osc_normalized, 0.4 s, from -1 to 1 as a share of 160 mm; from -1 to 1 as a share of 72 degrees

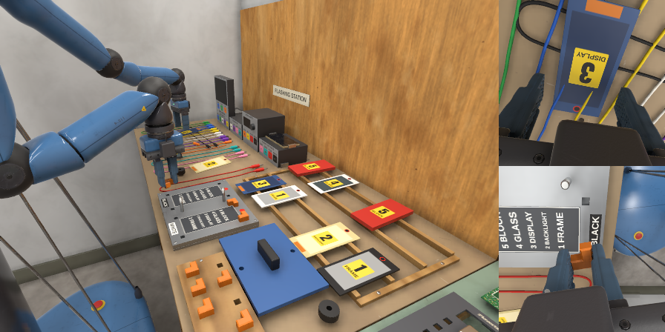R 352 -115 65, 0 -1 -100, -100 -7 0, 23. L 592 480 24, 0 0 -100, 11 -99 0, 78. Base. Camera 196 -800 405, 46 78 -42, 85 -52 -2

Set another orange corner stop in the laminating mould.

[0.026, 0.149, -0.179, -0.001, -0.005, -0.132, 0.74, 0.000, 0.000, 0.000, 0.000, 0.000, 0.000, -0.66, 0.000, 0.000, 0.000]
